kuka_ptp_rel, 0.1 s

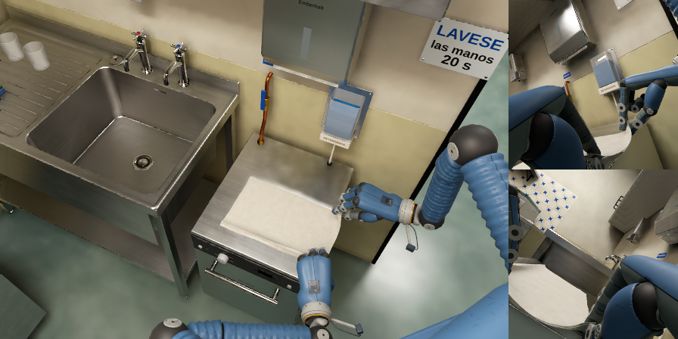R joints 110 4 -11 111 -54 84 4, 656 -176 26, 44 44 -78, 55 55 63, 0, tips 27 63 199, 32 87 201, 11 70 107, -18 66 95. L joints 59 33 64 130 -41 84 -64, 510 -26 25, 59 -40 -70, -74 8 -67, 0, tips 27 -60 197, 31 -87 199, 11 -72 101, -19 -69 90. Torso joints 174. Camera 29 428 1335, 56 -23 -80, -35 -94 2

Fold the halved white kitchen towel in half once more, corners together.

R: PTP_REL {A1 2.07, A2 -1.11, A3 0.27, A4 0.40, A5 0.40, A6 -2.10, A7 1.63}
R: SET_middle({middle_x 0.5, middle_y 0.6, middle_z -1.2})
R: SET_ring({ring_x 0.0, ring_y 0.4, ring_z -1.3})
L: PTP_REL {A1 0.79, A2 2.20, A3 1.18, A4 0.97, A5 1.33, A6 -2.10, A7 3.49}
L: GRIP(0.1)
L: SET_thumb({thumb_x 0.0, thumb_y -1.0, thumb_z -0.3})
L: SET_index({index_x 0.6, index_y 1.5, index_z -0.5})
